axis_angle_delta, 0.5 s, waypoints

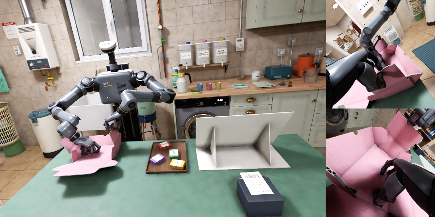R 556 -126 2, 1 0 -100, 9 100 0, 27, tips 17 16 108, 27 75 109, 6 44 75, -13 40 67. L 531 28 138, -1 -17 -99, -4 99 -17, 1, tips 19 -34 104, 25 -59 103, 6 -44 71, -13 -40 62. Base. Camera 1535 335 614, -94 1 -35, 5 99 -10

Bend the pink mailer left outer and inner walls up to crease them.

right position: 0.0 -0.2 -0.6; rotation: -0.96 0.23 0.16 0.7; gripper: 2.9; thumb: 0.0 -0.1 0.0; index: 0.0 0.2 0.2; middle: 0.0 0.0 0.0; ring: 0.0 0.0 -0.1
left position: -0.4 -6.2 -4.4; rotation: 0.67 0.02 0.75 0.2; gripper: 1.4; thumb: -0.2 1.1 0.5; index: 0.0 -0.6 0.6; middle: 0.0 0.0 0.4; ring: 0.0 0.0 0.4
base: 0.0 0.0 0.0
